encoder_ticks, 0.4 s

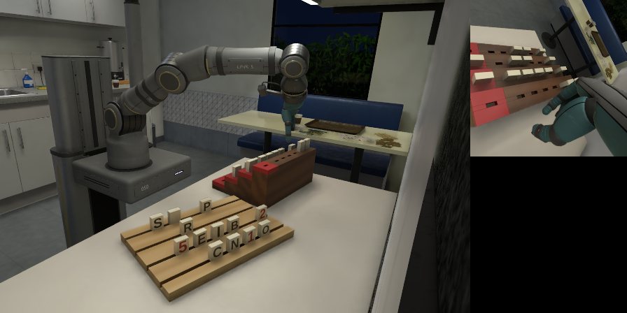R joints 6 50 35 43 2 90 -94, 554 143 1060, 13 -13 -98, -33 93 -16, 10, tips 13 24 104, 13 56 105, 5 37 63. Torso joints 550. Base. Camera 842 -627 1274, -48 81 -32, 85 52 4
2119,2613,2448,2543,2067,3069,980,10,13,24,104,13,56,105,5,37,63,550,0,0,2048

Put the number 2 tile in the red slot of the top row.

2165,2713,2426,2493,1915,3244,474,10,13,23,104,13,56,105,5,37,62,550,0,0,2048
